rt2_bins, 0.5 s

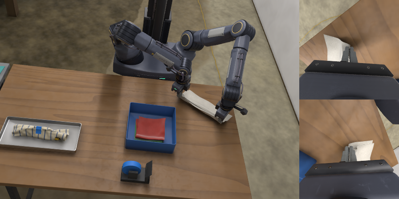R 336 149 43, -13 9 -99, -81 56 16, 3. L 484 360 43, -13 9 -99, 81 -57 -15, 3. Base. Camera 1533 -121 1248, -68 7 -73, -3 99 12

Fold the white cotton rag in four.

0 140 119 115 133 134 128 247 140 120 115 134 135 128 245 128 128 128
